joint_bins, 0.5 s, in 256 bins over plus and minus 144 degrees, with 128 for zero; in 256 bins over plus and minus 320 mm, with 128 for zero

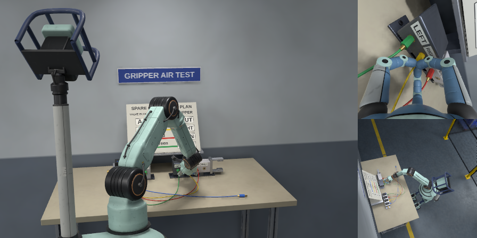R joints 43 40 105 -60 -40 94, 525 -363 52, 81 -8 -58, 20 -89 41, 2, tips 0 -10 133, 4 3 130, -10 6 133. Torso joints 233. Base. Camera -1301 69 804, 95 -20 -24, -21 -98 0

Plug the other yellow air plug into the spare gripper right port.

129 127 130 128 127 127 0 128 128 128 128 128 128 127 128 129 128 128 128 128
